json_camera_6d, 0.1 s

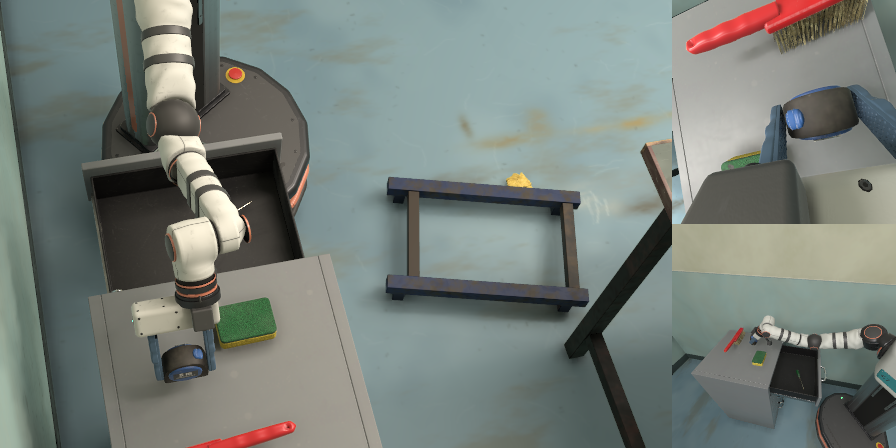R -203 216 1727, 7 91 42, -97 16 -19, 70. Camera 1834, 10 -48 -87
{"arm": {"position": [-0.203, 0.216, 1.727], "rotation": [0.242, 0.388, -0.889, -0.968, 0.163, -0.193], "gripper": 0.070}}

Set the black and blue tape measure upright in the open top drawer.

{"arm": {"position": [-0.204, 0.215, 1.727], "rotation": [0.244, 0.387, -0.889, -0.967, 0.161, -0.195], "gripper": 0.060}}
